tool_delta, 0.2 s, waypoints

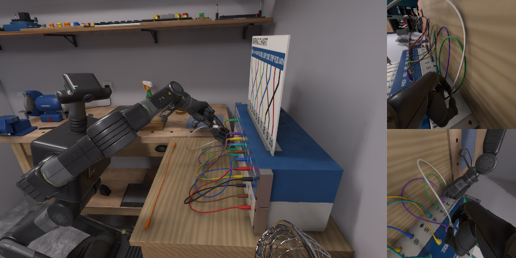R 71 337 767, 74 55 -38, 24 31 92, 1, tips 18 34 107, 19 56 109, 7 46 62, -10 43 56, -22 42 50. L 162 476 912, 81 58 0, 11 -16 98, 1, tips 17 -35 107, 19 -56 108, 7 -46 63, -10 -43 55, -22 -42 51. Base. Camera 513, -2 41 91, 100 4 0

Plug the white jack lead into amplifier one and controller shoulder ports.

R500500500500500500499t501508496i501491495m500499501r500499501l501500501 L499501503500500500499t502485492i503513492m500500500r499500501l500500500 B500500500
